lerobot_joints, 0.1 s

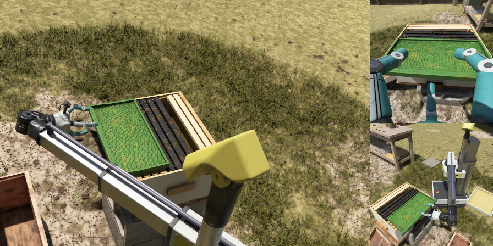R joints -80 266 271 -71 -114 -140, 407 829 805, 78 -54 -30, -62 -61 -50, 90, tips 0 -53 147, 46 26 146, -46 26 146. Torso joints 399. Camera -570 116 1894, 72 23 -66, 41 -90 14
{"j1.pos": -80.3, "j2.pos": 266.1, "j3.pos": 270.6, "j4.pos": -70.8, "j5.pos": -113.9, "j6.pos": -140.0, "grip.pos": 63, "thumb_x.pos": 0.0, "thumb_y.pos": -53.2, "thumb_z.pos": 146.9, "index_x.pos": 45.8, "index_y.pos": 26.2, "index_z.pos": 146.5, "middle_x.pos": -45.8, "middle_y.pos": 26.2, "middle_z.pos": 146.5, "t1.pos": 399.4}

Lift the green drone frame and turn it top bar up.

{"j1.pos": -80.4, "j2.pos": 266.1, "j3.pos": 270.7, "j4.pos": -71.5, "j5.pos": -114.0, "j6.pos": -140.3, "grip.pos": 63, "thumb_x.pos": 0.0, "thumb_y.pos": -53.4, "thumb_z.pos": 146.9, "index_x.pos": 45.6, "index_y.pos": 25.7, "index_z.pos": 147.1, "middle_x.pos": -45.6, "middle_y.pos": 25.7, "middle_z.pos": 147.1, "t1.pos": 371.4}
